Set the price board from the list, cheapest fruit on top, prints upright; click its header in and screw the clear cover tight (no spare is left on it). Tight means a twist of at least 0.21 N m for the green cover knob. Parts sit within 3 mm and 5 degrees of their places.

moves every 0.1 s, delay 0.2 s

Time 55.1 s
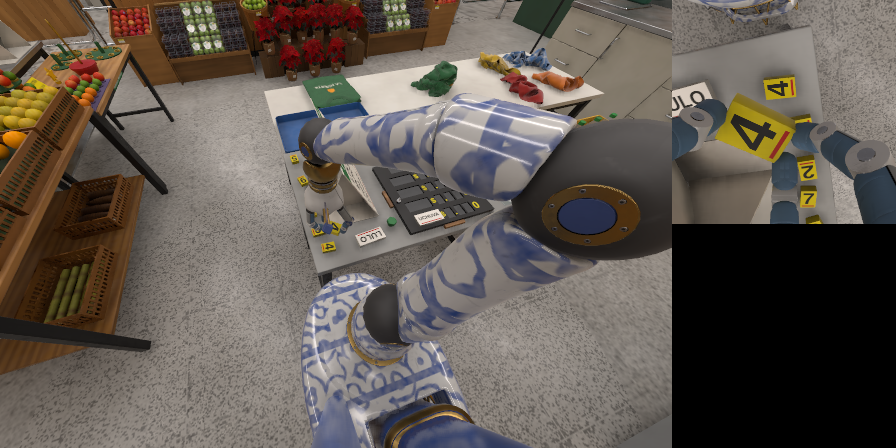C558 R494626328499600501408499539036t500451647i512507649m488508649e550534275

hold
hold
hold
hold
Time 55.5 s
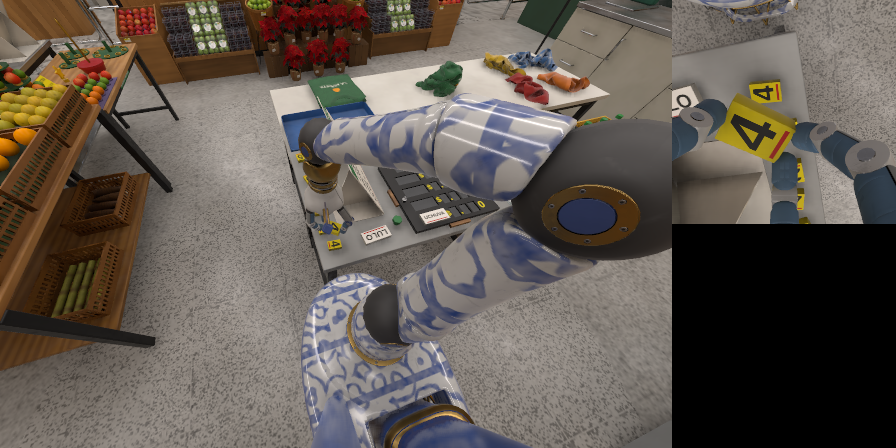C558 R494626328499600501408499539036t500451647i512507649m488508649e549534274

R513504503
R528508507500501500500
R542512511500504500500
R551515514500509500500
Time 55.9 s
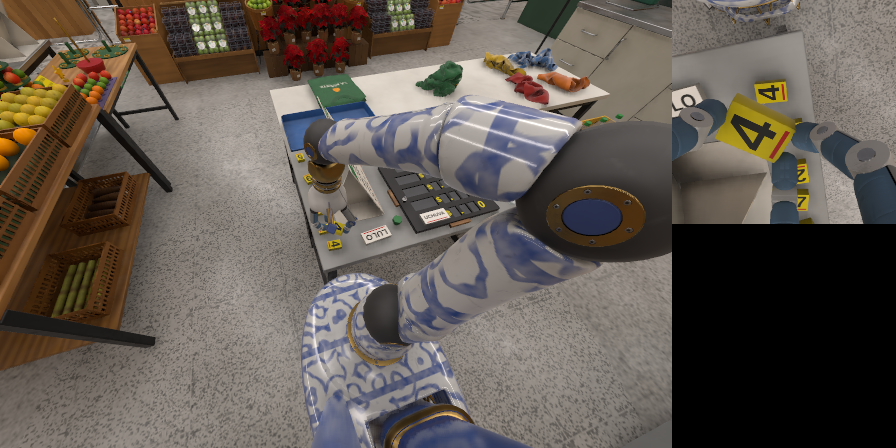C558 R497627329499600501408499539036t500451647i512507649m488508649e550534274

R554515516500519499500e508502492
R553514517500529499500e497499495
R547512517500537499500e485495499
R542511517500541499500e475493504
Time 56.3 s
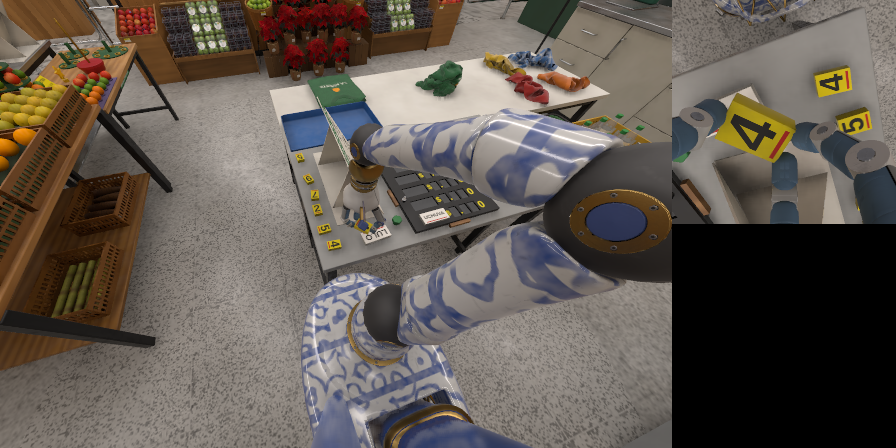C558 R518633335499600501417499556036t500451647i512507649m488507648e556536271

R536509517500543498500e467493510
R532508517500543498500e458493516
R529507517500544499500
R528505517500544499500e420501534
